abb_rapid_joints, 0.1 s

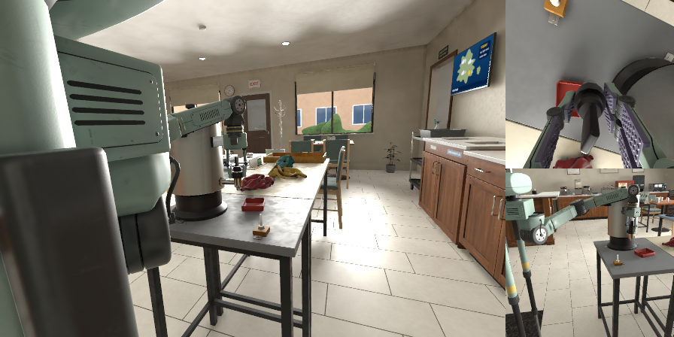R joints -50 104 79 68 80 105 135, 811 157 170, 0 0 -100, -42 91 0, 40. Torso joints 605. Base. Camera 58 -265 338, 89 42 -18, 42 -91 -5
MoveAbsJ [-50.5,104.3,79.5,68.2,80.0,104.7,134.6], vmax, fine, tool0;
g_MoveTo 40.1;
Set_torso [604.8];
Set_base [0.0,0.0,0.0];

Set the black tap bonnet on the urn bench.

MoveAbsJ [-50.7,105.3,80.9,68.2,78.6,103.7,104.9], vmax, fine, tool0;
g_MoveTo 31.0;
Set_base [0.0,0.1,0.0];
